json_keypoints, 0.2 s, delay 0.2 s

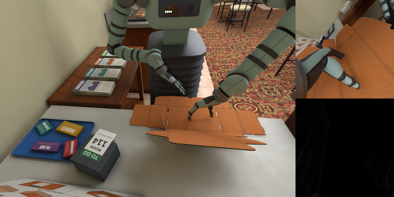R 188 -28 775, -1 -1 -100, 57 82 -1, 26, tips 46 87 62, 22 121 81, 4 131 84. L 418 96 806, 7 -2 -100, -15 99 -3, 81, tips 13 11 103, 18 -89 104, 3 -90 105. Base. Camera 894 -72 1324, -75 -9 -66, -7 100 -6
{"right": {"points": [188.9, -26.8, 894.8, 175.1, -46.8, 775.1, 201.2, -8.9, 774.5], "thumb": [46.5, 87.0, 62.4], "index": [22.4, 120.7, 81.2], "middle": [3.9, 130.6, 84.0]}, "left": {"points": [409.2, 98.3, 926.1, 410.1, 145.4, 804.9, 425.2, 46.0, 808.1], "thumb": [13.0, 10.7, 103.1], "index": [17.6, -89.3, 104.2], "middle": [3.2, -89.5, 105.2]}, "base": [0.0, 0.0, 0.000]}

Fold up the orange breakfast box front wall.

{"right": {"points": [186.6, -3.9, 852.3, 170.9, -25.4, 733.1, 198.2, 11.3, 731.7], "thumb": [47.1, 86.8, 62.5], "middle": [3.8, 130.3, 84.5]}, "left": {"points": [422.3, 104.0, 903.4, 415.3, 150.0, 781.8, 429.6, 50.5, 785.0], "thumb": [13.7, 10.2, 103.7], "index": [18.2, -89.0, 103.9], "middle": [3.2, -89.5, 105.3]}}
